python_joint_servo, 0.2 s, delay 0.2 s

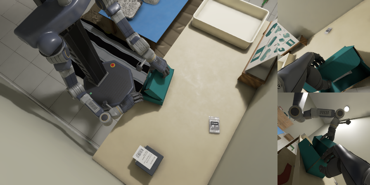R joints 48 22 -40 77 101 -79 -98, 505 -128 67, 40 69 -61, 5 65 76, 18, tips 15 34 124, 20 69 126, 4 63 125, -13 64 122, -27 66 110. L joints -12 48 -18 90 -7 -111 36, 536 37 148, -8 -1 -100, -97 -22 8, 61, tips 15 -9 125, 21 -86 125, 4 -86 125, -13 -85 121, -27 -87 109. Torso joints 533. Base. Camera 796 -417 1194, -26 26 -93, 83 56 -7
right.servo_j([0.845, 0.389, -0.696, 1.349, 1.763, -1.387, -1.713])
right.gripper.move(0.018)
right.move_thumb(0.015, 0.034, 0.124)
right.move_index(0.020, 0.069, 0.126)
right.move_middle(0.004, 0.063, 0.125)
right.move_ring(-0.013, 0.064, 0.122)
right.move_little(-0.027, 0.066, 0.110)
left.servo_j([-0.214, 0.831, -0.313, 1.576, -0.126, -1.933, 0.635])
left.gripper.move(0.061)
left.move_thumb(0.015, -0.009, 0.125)
left.move_index(0.021, -0.086, 0.125)
left.move_middle(0.004, -0.086, 0.125)
left.move_ring(-0.013, -0.085, 0.121)
left.move_little(-0.027, -0.087, 0.109)
torso.move(0.533)
base.move(0.000, 0.000, 0.000)

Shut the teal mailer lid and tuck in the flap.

right.servo_j([0.836, 0.389, -0.704, 1.344, 1.746, -1.375, -1.717])
right.gripper.move(0.007)
right.move_thumb(0.015, 0.029, 0.125)
right.move_index(0.021, 0.060, 0.124)
right.move_middle(0.004, 0.064, 0.125)
right.move_ring(-0.013, 0.065, 0.122)
right.move_little(-0.027, 0.067, 0.110)
left.servo_j([-0.216, 0.793, -0.335, 1.623, -0.154, -1.918, 0.650])
left.gripper.move(0.046)
left.move_thumb(0.015, -0.014, 0.124)
left.move_index(0.020, -0.081, 0.126)
left.move_middle(0.005, -0.082, 0.125)
